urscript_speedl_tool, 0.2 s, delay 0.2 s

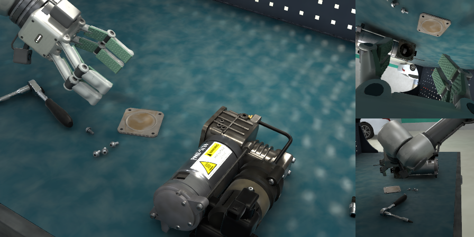R -96 468 726, 77 60 -22, 26 1 96, 86. Camera 576, 2 61 80, 100 -3 0

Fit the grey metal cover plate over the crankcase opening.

speedl(in_tool([0.011, 0.020, 0.019, 0.00, 0.00, 0.00]), a=5)
rq_move(59)
